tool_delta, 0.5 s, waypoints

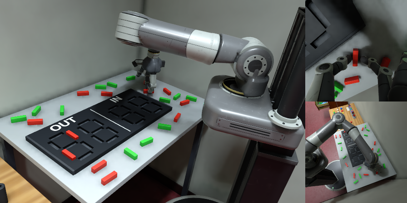R 50 608 1261, -1 100 5, -27 -5 96, 25, tips 0 -25 176, 30 124 157, 0 23 178, -30 125 157. Camera 1439, 5 48 88, 99 -11 0

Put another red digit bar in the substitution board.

R500500502500500501475t500509500i500500500m500493500r500501500
